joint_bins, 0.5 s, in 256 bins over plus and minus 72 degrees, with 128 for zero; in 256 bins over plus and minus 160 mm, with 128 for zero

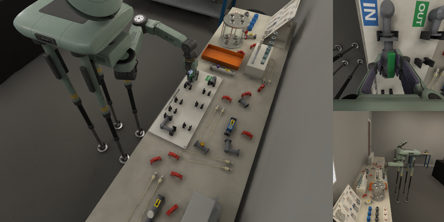R joints -110 100 86 126 82 79 -102, 531 279 64, 15 -1 -99, 99 -6 15, 29. Torso joints 617. Base. Camera 805 -709 1080, -25 53 -81, 91 41 -1

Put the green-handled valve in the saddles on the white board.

128 127 131 128 131 126 128 0 128 128 128 128
